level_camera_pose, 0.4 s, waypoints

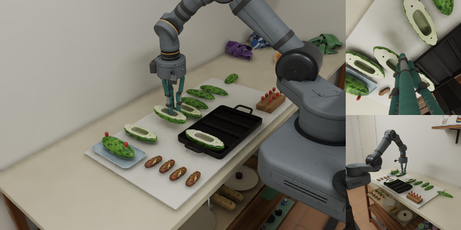R -31 576 1021, 0 100 2, 67 -1 74, 18. Base. Camera 671, -3 51 86, 100 6 0
R492644505500600502567499574018 B500500500

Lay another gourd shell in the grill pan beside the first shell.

R521644496500600500567499575016
